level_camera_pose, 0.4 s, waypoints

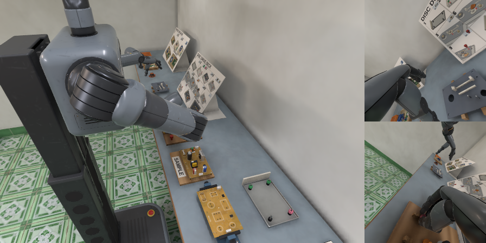R -80 687 948, -2 100 7, -19 -7 98, 6, tips 17 35 124, 24 56 125, 6 57 125, -13 41 65. L -204 580 1384, 5 92 39, -81 27 -52, 96, tips 17 13 122, 29 -106 123, 6 -107 125, -18 -107 121. Base. Camera 714, 0 60 80, 100 0 0
R480672487498600507481493598006t500500500i500500500m500500500r500500500 L449645596505592539419527448096t500500500i500500500m500500500r500500500 B500500500

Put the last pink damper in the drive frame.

R480667487498600507481493598000t502512496i500495498m500494497r500500496
